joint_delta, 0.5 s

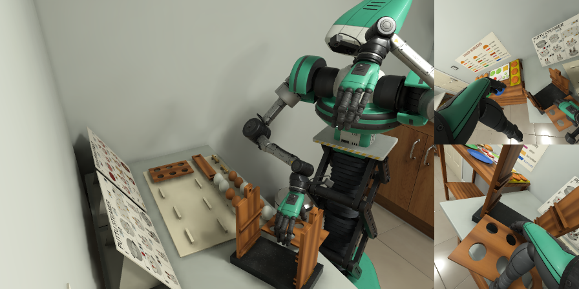R joints 40 29 -70 106 11 -70 73, 444 7 54, 2 15 -99, 100 4 2, 96, tips 15 -22 118, 21 113 119, 4 113 122, -12 113 118, -28 106 101. L joints 97 37 -51 107 69 -113 56, 457 125 512, 0 0 -100, -100 0 0, 96, tips 15 12 123, 21 -106 124, 4 -106 125, -13 -107 122, -28 -104 102. Torso joints 328. Base. Camera 1245 402 829, -66 -61 -44, -66 75 -4

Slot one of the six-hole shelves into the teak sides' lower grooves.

R506493503485506505493500t496520505i500483505m500490502r501491503l499500500 B500500500
